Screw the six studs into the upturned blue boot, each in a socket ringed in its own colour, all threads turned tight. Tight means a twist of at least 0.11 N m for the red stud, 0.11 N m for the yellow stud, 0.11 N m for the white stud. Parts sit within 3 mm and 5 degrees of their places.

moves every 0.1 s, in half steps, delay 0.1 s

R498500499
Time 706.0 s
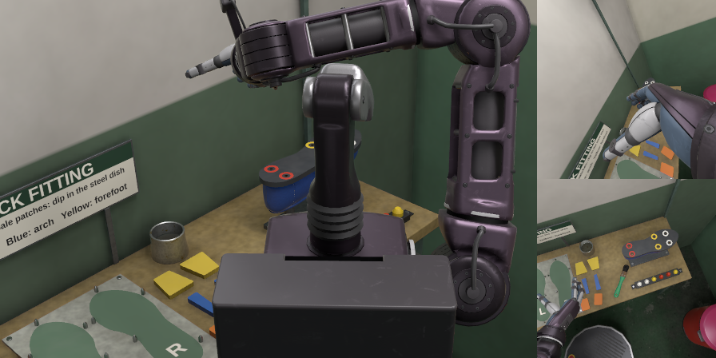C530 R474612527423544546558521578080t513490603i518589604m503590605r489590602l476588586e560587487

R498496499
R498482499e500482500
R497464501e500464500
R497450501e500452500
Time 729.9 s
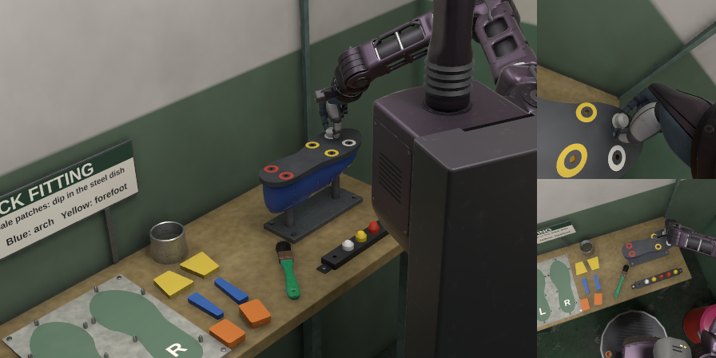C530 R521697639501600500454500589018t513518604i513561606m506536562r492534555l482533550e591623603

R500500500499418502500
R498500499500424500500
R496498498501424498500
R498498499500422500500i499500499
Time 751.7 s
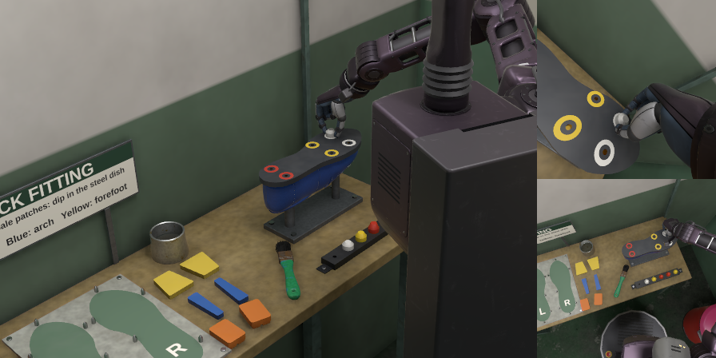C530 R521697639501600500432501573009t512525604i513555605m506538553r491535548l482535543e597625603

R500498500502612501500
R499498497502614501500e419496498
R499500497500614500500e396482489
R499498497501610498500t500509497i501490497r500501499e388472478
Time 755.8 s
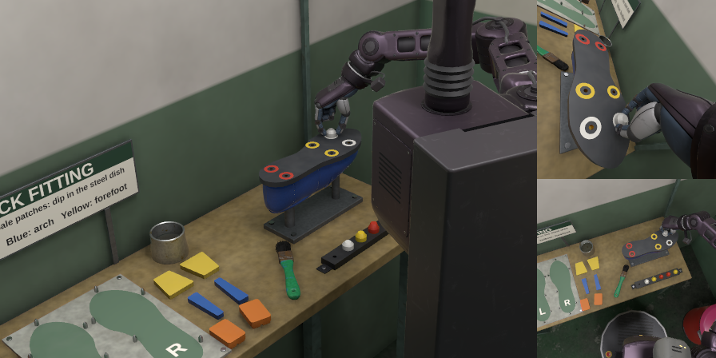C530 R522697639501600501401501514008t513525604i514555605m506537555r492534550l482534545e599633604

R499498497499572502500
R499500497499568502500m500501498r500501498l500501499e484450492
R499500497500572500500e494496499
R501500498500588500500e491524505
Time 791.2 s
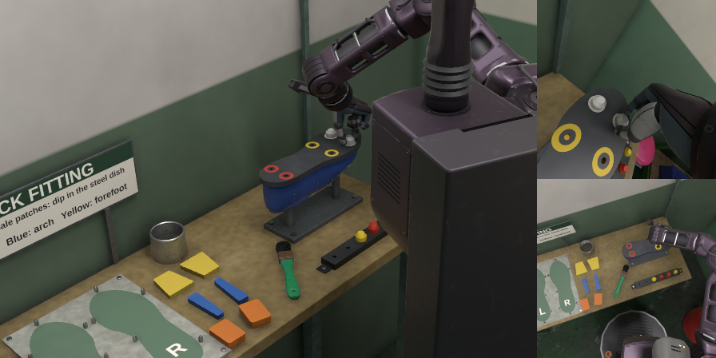C530 R530697630500600500572500569010t512523604i513555606m506538553r492535547l482535543e568617598

Rt501495500i500506500m500499503r500500502l500500501
Rm500499506r500500503l501499503
Rt500498500m500499506r500499503l500499502
R499498497500498500500m500500505r500500504l501498503
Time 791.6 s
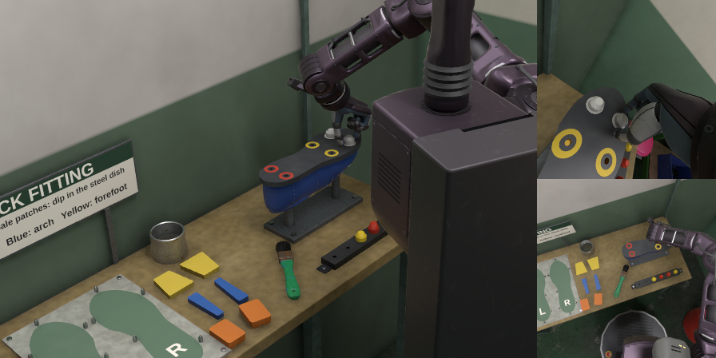C530 R530697630500600500576500565018t512518604i513560606m506537556r492534550l482534545e567616597

R499498497500486500500m500500504
R499498497500470500500r499501503l500500501
R499500497500444500500r499500502l500500501
R499500497500420500500
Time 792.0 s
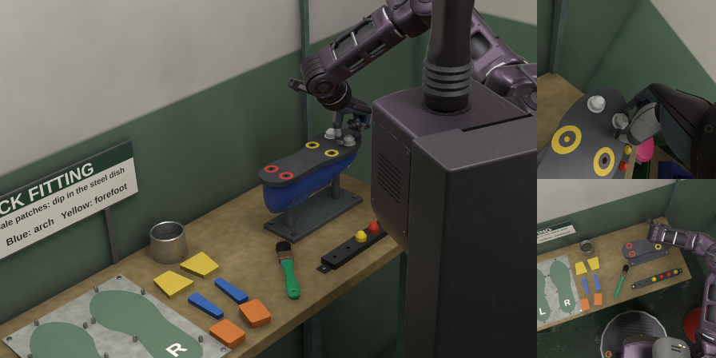C530 R530697630500600500566500575019t512517604i513561606m506536562r492534554l482532548e570615598

R501500498500402500500r500500501l500500501e578494514
R500500496498396499500e606518521
R500500496500392500500l500501501e624550524
R499500497500392500500i499499500e632564516
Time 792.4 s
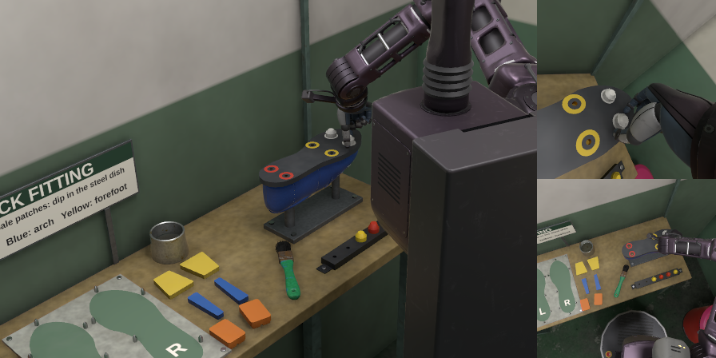C530 R530697630500600500514500599019t512517604i513561606m506536562r491534555l482532549e583615600

R500500500500392500500
R500498500499394502500e583528494
R499500497499400502500
R499500497499408502500e535502493
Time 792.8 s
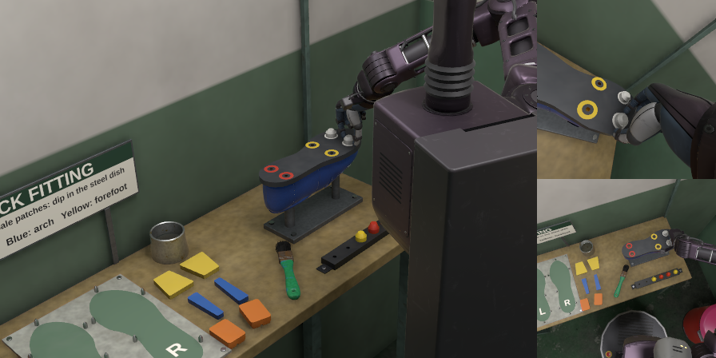C530 R530697630501600500444501583018t512517604i512561606m506536562r492534555l482533550e604623602

R498500499500420500500e521512497
R497500501500426500500
R500500500500428500500
R499500497502424501500i501500500
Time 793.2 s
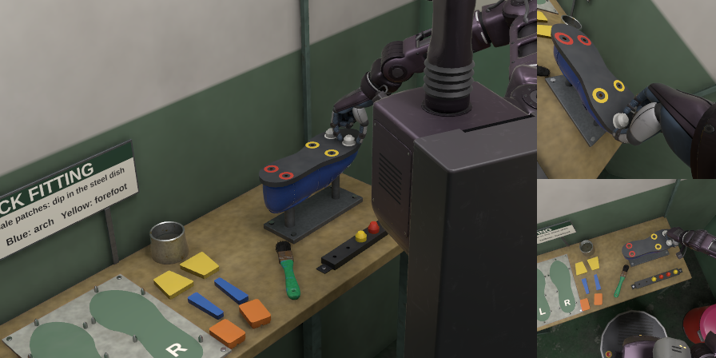C530 R530697630501600500408501539018t512517604i512561606m506536562r492534555l482533550e609626601

R499500497502416501500
R497498496500410500500
R497498496500406500500
R497500496500410500500t501504500i500495500e435524510
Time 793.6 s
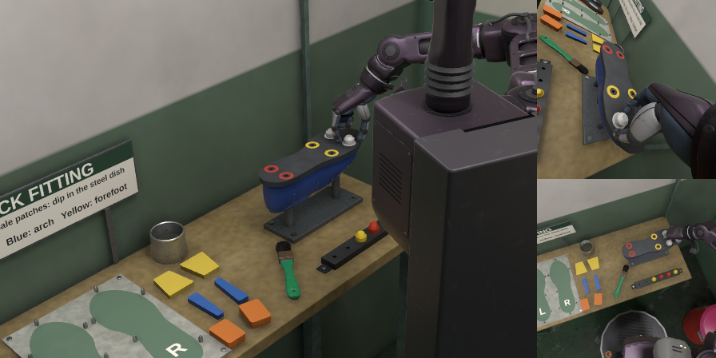C530 R530697630501600500401501484018t512517604i513561606m506536562r492534555l482533550e607638603

R497500496500428500500t500510500
R497498496500452500500t500504500i500494500
R500498496500486500500t500504500i500494500
R500500496500516500500t500502499i500497499e516492499
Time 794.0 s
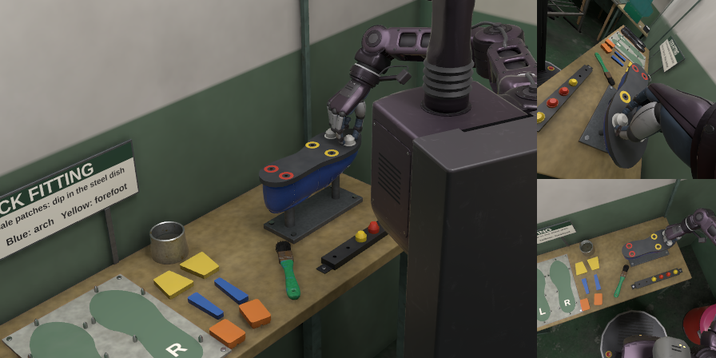C530 R530697630500600500421500439011t513522605i513556606m506536562r492534555l482533550e596642604

R501500498503548499500t501508498i501493498m500500498r500500498l501500499
R501500498503574499500t501512496i501489496m500500497l501500498
R501498498500588500500t502511497r500500497e567464486
R501498498500594500500t502511497i502489496m500500497l501500498
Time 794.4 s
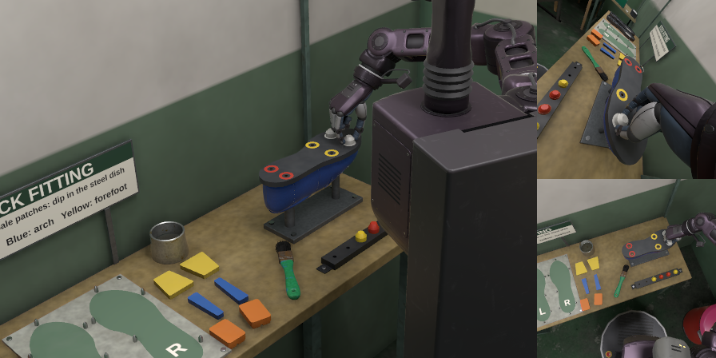C530 R530697630500600500405501470008t512524604i513554605m506537560r492534554l482533548e606638603

R498498499500590500500r500500498l501500498
R499498497502582501500i502488497m500500497r500500498e501420489
R499498497502572501500i501489497r500500498l500500498e482422491
R500498496500564500500e487454494
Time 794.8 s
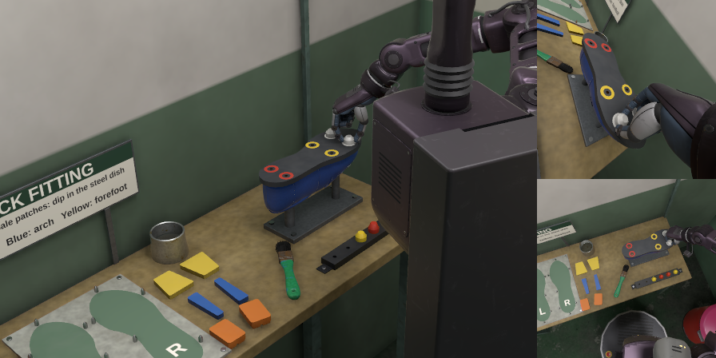C530 R530697630501600500403501522008t512524604i514554605m506537557r492534552l483533546e609628601

R500500496498570499500m500500497r500500498l500500498e500498500
R499500497500582500500
R501498498502596501500
R499498497502604501500t503510498m500501499r500501498l500501499
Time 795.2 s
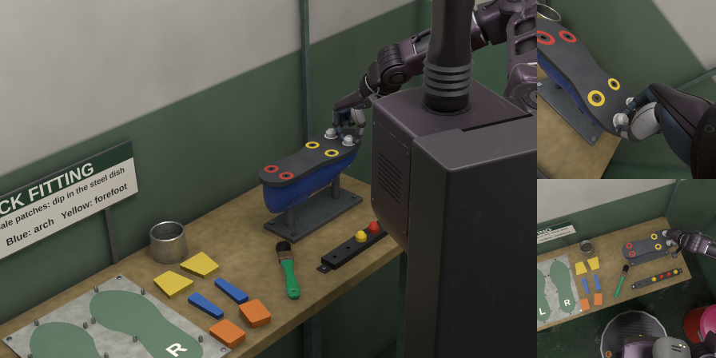C530 R530697630501600499424501565008t511525604i513554605m506537554r492534549l482533544e607624601

R499498497500608500500e437504511
R499498497500612500500e411488508
R499500497501612498500e392464498
R499500497501612498500e376448485
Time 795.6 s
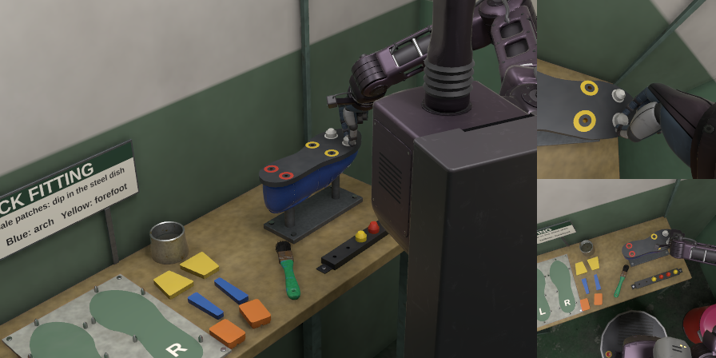C530 R530697630499600499496501600009t512524604i513554605m506537553r492534548l482534543e590623603

R499498497501606498500e375448474
R499498497501600498500r500501500l500501500e397470474
R499498497500580500500t501505499i501495499e427494482
R499498497500556500500t500499500i500501500r500499500l500499500
